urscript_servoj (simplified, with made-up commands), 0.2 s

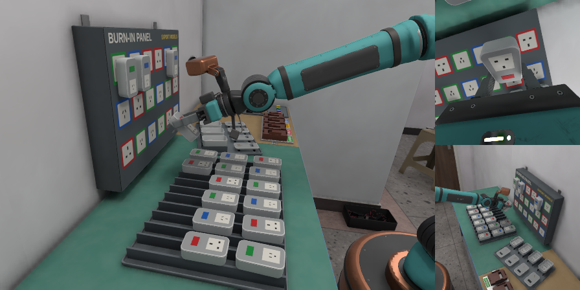R joints 20 5 108 -5 1 8, 838 -289 203, 86 -32 -40, 37 93 6, 53. Camera 926 427 437, -25 -89 -39, -97 25 4
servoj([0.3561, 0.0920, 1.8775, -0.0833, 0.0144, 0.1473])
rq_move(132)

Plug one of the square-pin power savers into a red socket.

servoj([0.3858, 0.0795, 1.9031, -0.0683, -0.2063, 0.1108])
rq_move(146)
